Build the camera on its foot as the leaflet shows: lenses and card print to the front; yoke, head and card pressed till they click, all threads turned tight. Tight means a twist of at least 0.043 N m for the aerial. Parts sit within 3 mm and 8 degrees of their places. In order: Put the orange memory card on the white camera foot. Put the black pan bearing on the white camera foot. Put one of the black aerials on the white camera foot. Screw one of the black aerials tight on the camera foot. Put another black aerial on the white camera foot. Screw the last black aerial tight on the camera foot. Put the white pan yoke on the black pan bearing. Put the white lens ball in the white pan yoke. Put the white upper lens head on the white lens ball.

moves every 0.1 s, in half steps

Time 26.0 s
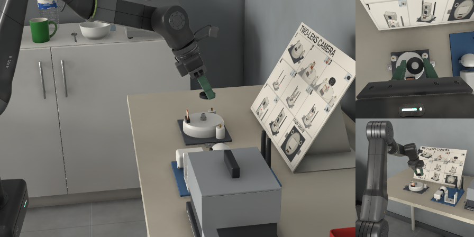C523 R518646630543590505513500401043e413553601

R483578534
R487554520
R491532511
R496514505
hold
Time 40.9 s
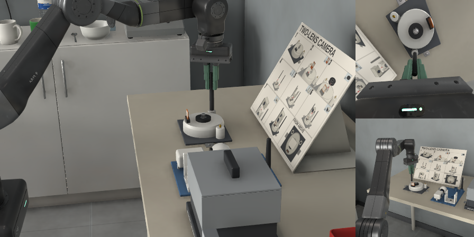C523 R521647650500600500407500537010e435576618

R499500497501612498500
R499500497501572498500
hold
R498498499501504498500
hold
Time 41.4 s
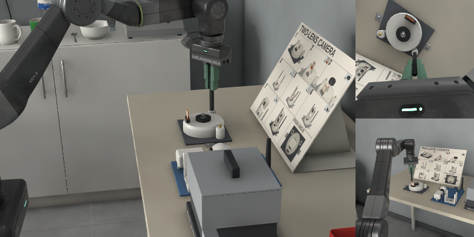C523 R521647650500600500432500573010e435576618

hold
R499500497501498498510
R499500497500500500509
hold
R499500497501500498500
hold
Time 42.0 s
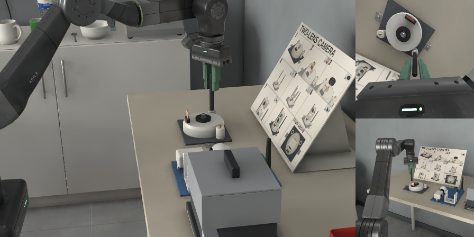C523 R521648650500600500432500573019e435576618

R498496499
R498496499500492500500
R499496497500450500500
R499498497500404500500
R497498497500384500500
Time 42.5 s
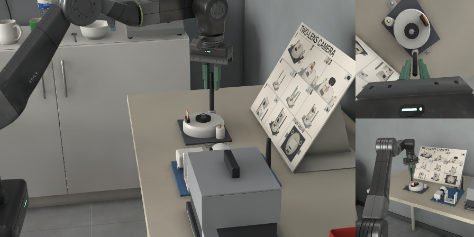C523 R521647650500600500406500533019e435575618

R496498498500380500500
R498498499500380500500
R499498497500380500500
R499498497500380500500
R499498497500380500500
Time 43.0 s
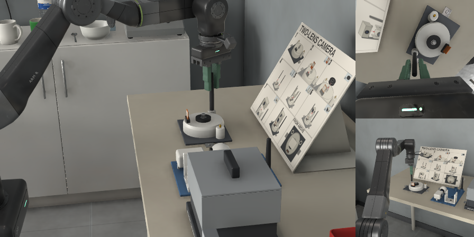C523 R521647650500600500429500430019e435575618

R498498499500378500500
R498498499500378500500
R498498499500380500500
R497498497498380499500
R497498497498380499500
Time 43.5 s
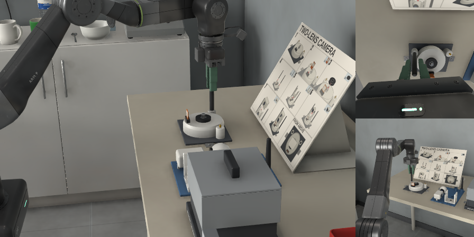C523 R521647650500600500533500406019e435575618

R498498499500380500500
R498498499500380500500
R499498497500380500500
R499498497500380500500
R499498497500380500500
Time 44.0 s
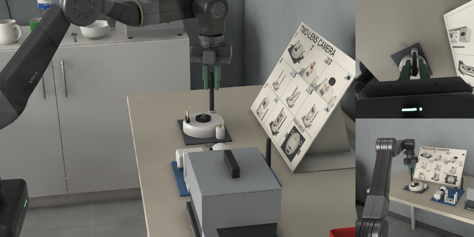C523 R521647650500600500598500478019e435576618

R499498497500380500500
R498498499501380498500
R496498498501380498500
R496496498498378499500
R499498497498378499500
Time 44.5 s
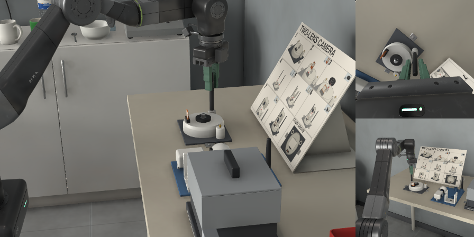C523 R521647650500600500552500585019e435575618

R499500497500380500500
R499498497500380500500
R498496499500388500489
R498498499500430500500
R499498497500474500500
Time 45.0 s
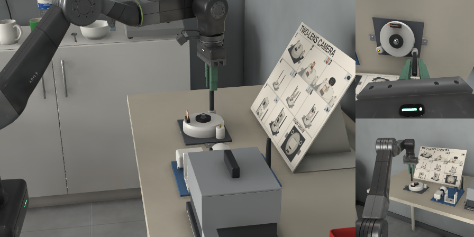C523 R521647650500600500469500595011e435576618

hold
hold
hold
R499498497500510500497
R499498497501550498500
R499498497501594498500
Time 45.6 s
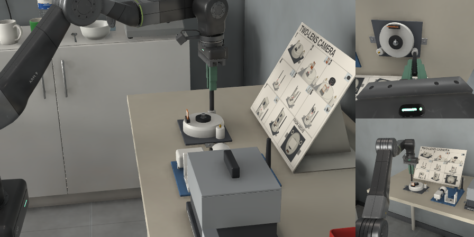C523 R521647650500600500483500599011e435575618

R499498497500616500500
R499498497502620501500
R499498497500622500500
R499498497500622500500
R499498497501620498500
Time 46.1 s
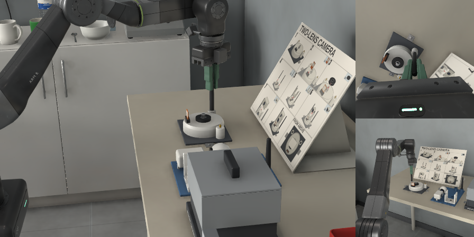C523 R521647650500600500574500568011e435576618

R499498497501620498500
R499498497500620500500
R499498497500620500500
R499498497501620498500
R499498497501620498500
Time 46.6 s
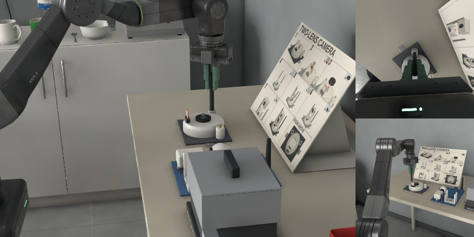C523 R521647650500600500593500463011e435575618

R499498497500620500500
R499498497502620501500
R499498497501622498500
R499498497501622498500
R499498497501620498500
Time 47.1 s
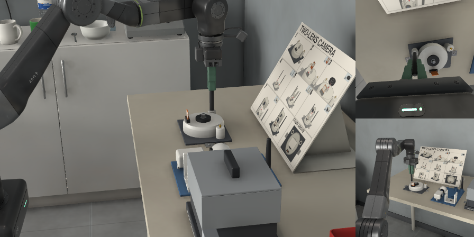C523 R521647650500600500495500400011e435575618

R499498497500620500500
R499498497500620500500
R499498497501620498500
R499498497501620498500
R499498497500620500500
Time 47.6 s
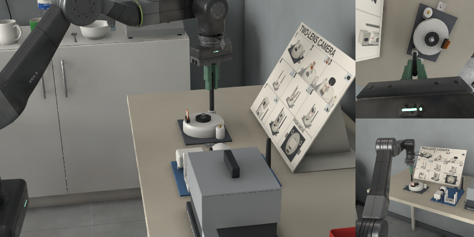C523 R521647650500600500408500461011e435576618

R499498497500620500500
R499498497501620498500
R499498497501622498500
R499498497500614500500
R499498497500570500500
